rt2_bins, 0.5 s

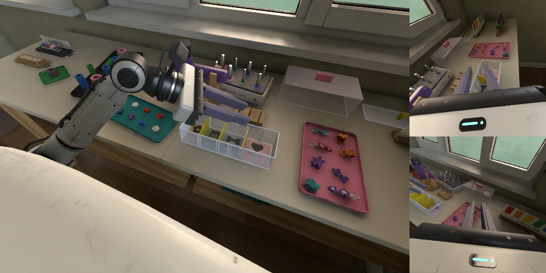R 465 -273 228, 79 45 -43, 50 -87 0, 18. L 457 83 126, 43 -78 -46, -89 -44 -10, 35. Base. Head 25 52. Camera 138 32 424, 56 27 -78, 43 -90 0

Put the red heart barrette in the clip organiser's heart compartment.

0 128 128 128 128 128 128 219 160 44 114 151 146 97 186 128 128 128 128 128
